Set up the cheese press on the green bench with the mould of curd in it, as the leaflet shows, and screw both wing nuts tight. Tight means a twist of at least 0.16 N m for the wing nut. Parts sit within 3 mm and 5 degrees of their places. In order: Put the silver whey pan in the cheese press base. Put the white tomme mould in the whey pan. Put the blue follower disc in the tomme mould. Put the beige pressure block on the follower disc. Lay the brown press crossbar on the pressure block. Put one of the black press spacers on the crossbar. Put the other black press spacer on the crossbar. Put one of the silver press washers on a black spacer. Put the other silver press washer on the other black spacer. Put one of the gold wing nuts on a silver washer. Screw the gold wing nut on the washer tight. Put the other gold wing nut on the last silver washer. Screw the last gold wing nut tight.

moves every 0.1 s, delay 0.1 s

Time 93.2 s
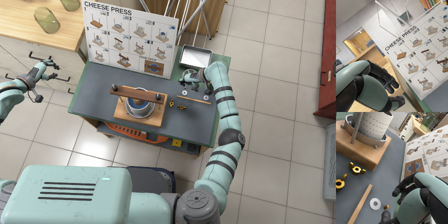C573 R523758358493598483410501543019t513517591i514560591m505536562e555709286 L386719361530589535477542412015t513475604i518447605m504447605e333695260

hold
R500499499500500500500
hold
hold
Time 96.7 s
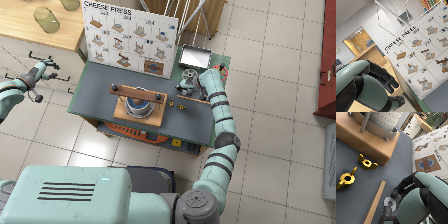C573 R520766356494598484409501542009t515524590i515554591m505537555e554713284 L386718361530589535477542412015t513475604i518447605m504447605e333695260

R489476496500505500500
R484472495500506501500
R481470494499507501500m500500501
R479470494499508501500
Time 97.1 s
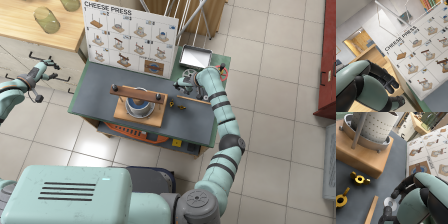C573 R514756354492598484413501550009t515524590i515555591m505537556e558712282 L386718361530589535477542412015t513475604i518447605m504447605e333695260

R479470495499508501500e502498501
R478471496499508501500
R477472496500508501500
R476472496500507501500
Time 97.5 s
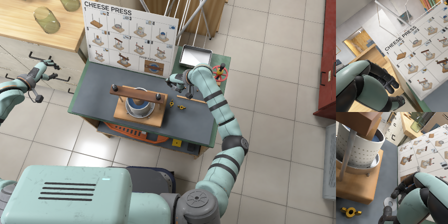C573 R504743353490598484420502560009t515524590i515555591m505537557e559710283 L386718361530589535477542412015t513475604i518447605m504447605e333695260

R475472496499507502500
R474474496499508502500
R474474497500508501500
R473475497500508501500
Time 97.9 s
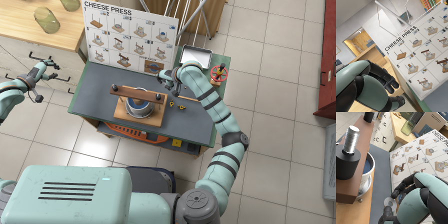C573 R492732352487598485428501569009t515524590i515555591m505537557e557706287 L386718361530589535477542412015t513475604i518447605m504447605e333695260

R472476496499507501500
R472477494499507501500
R472477494500508501500
R471478493500508501500
